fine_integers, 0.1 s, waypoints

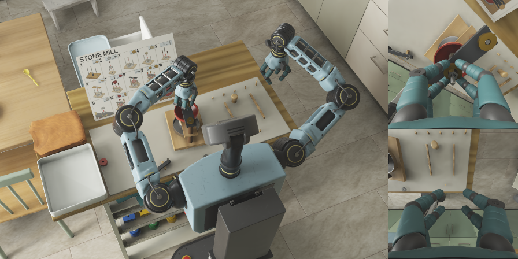R 409 -357 297, 0 0 -100, 1 -100 0, 34, tips 18 -25 131, 19 25 131, -19 24 131, -19 -25 131. L 485 -19 195, 0 0 -100, 60 -80 0, 8, tips 19 11 131, 19 -13 130, -19 -13 130, -19 14 131. Base. Camera -532 362 1649, 51 -21 -83, -37 -93 1
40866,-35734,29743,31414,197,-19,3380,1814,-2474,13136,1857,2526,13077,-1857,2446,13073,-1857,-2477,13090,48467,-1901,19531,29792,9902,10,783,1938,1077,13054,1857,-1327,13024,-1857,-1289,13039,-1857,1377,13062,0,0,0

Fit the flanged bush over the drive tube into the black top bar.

40866,-35734,29743,31412,197,-20,3370,1852,-2558,13083,1857,2493,13072,-1857,2364,13073,-1857,-2489,13087,48524,-1817,18938,29786,9908,11,0,1855,394,12805,1857,-235,12595,-1857,-96,12527,-1857,234,12622,3,-2,-1
